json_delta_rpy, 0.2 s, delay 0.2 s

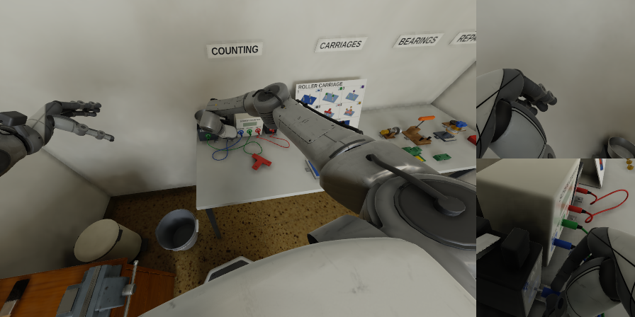R 777 -224 37, 44 2 -90, -23 -96 -14, 0, tips 18 39 122, 19 60 123, 7 49 68, -11 47 60. L 617 199 388, 36 -69 -63, -93 -27 -24, 104, tips 9 10 133, 25 -112 135, 7 -113 135, -11 -113 131. Base. Camera 127 -27 676, 58 -23 -78, -37 -93 0

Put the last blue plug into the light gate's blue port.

{"right": {"position": {"x": 7.3, "y": -2.0, "z": -0.3}, "thumb": {"thumb_x": 1.1, "thumb_y": 7.6, "thumb_z": -6.1}, "index": {"index_x": 1.8, "index_y": -6.2, "index_z": -7.1}, "middle": {"middle_x": 0.0, "middle_y": 1.2, "middle_z": -1.4}, "ring": {"ring_x": 0.0, "ring_y": 1.2, "ring_z": -0.3}}, "left": {"position": {"x": -0.3, "y": 0.1, "z": 0.2}}, "base": {"forward": -0.3, "left": 0.0, "turn_left": 0.0}}
